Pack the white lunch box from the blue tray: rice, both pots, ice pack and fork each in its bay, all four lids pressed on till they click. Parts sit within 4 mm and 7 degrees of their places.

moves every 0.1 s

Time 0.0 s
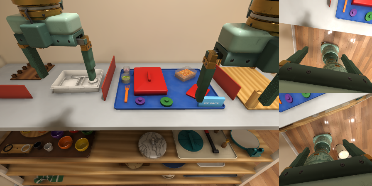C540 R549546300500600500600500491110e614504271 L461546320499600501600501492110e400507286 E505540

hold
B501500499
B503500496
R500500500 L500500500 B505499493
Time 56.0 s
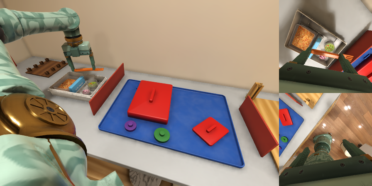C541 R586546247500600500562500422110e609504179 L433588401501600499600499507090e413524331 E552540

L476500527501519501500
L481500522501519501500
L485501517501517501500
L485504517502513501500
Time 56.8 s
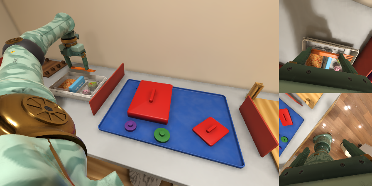C541 R586546247500600500562500422110e609504179 L420595414500600499597499476090e423543342 E552540

hold
hold
hold
L501507500
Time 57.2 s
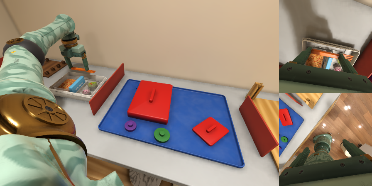C541 R586546247500600500562500422110e609504179 L420596414500600500597500476090e423543342 E552540

L501516499
L501521499501500500500
L500521500
L500521500
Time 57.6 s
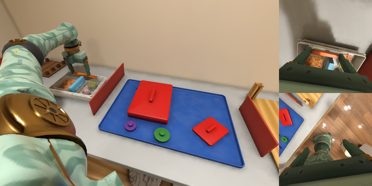C541 R586546247500600500562500422110e609504179 L421605414500600500597500476090e422544342 E552540

L500521500
L499518500
L499514500
L500511499
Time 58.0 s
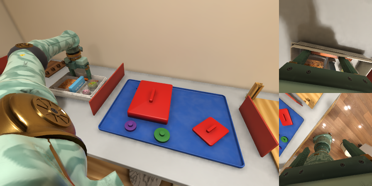C541 R586546247500600500562500422110e609504179 L421612414500600500597500476090e424547342 E552540

L500508499
L500504500
hold
hold
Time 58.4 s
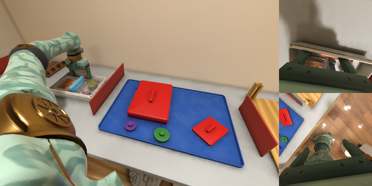C541 R586546247500600500562500422110e609504180 L421613414499600500597501476090e424547343 E552540

L500501500499500499510
L500499500499500499509
hold
hold
